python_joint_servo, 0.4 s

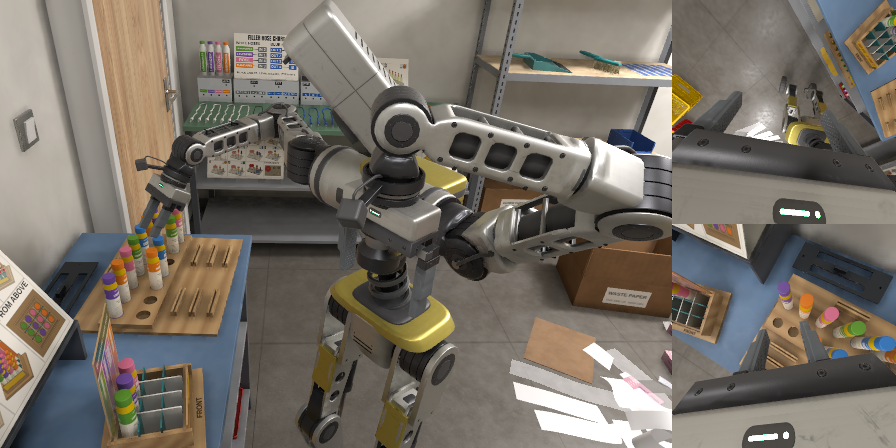R joints 93 121 -98 127 82 -52 7, 324 -474 234, 58 1 -82, 2 -100 0, 44. L joints -15 131 51 106 -42 102 -134, 320 246 493, 0 0 -100, 0 -100 0, 110. Torso joints 476. Base. Camera 719 570 865, -60 -62 -50, -74 67 6
right.servo_j([1.631, 2.104, -1.703, 2.211, 1.430, -0.912, 0.119])
right.gripper.move(0.044)
left.servo_j([-0.261, 2.292, 0.886, 1.852, -0.739, 1.778, -2.344])
left.gripper.move(0.110)
torso.move(0.476)
base.move(0.000, 0.000, 0.000)

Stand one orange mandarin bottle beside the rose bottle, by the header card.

right.servo_j([1.612, 2.169, -1.862, 2.081, 1.458, -0.748, -0.067])
left.servo_j([-0.261, 2.292, 0.886, 1.851, -0.739, 1.779, -2.344])
